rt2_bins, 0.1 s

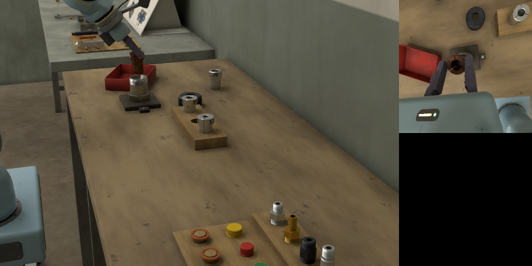R 448 190 139, 61 -1 -79, 0 -100 2, 35. Camera 203 -1179 489, 26 89 -38, 96 -28 -1

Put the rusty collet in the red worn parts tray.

0 129 135 133 128 128 130 164
